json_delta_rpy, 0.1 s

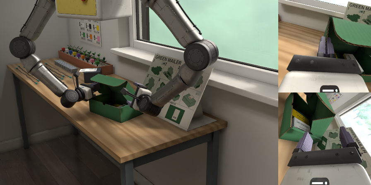R 120 -109 925, 40 92 3, 35 -18 92, 81. L 124 166 910, 99 -2 13, -2 -100 0, 2. Base. Camera -933 -1156 1421, 68 66 -31, 69 -73 -3

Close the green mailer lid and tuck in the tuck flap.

{"right": {"position": {"x": 13.8, "y": 5.8, "z": 2.3}, "rotation": {"roll": -7.5, "pitch": -3.4, "yaw": 6.5}}, "left": {"grip": 0.00}}
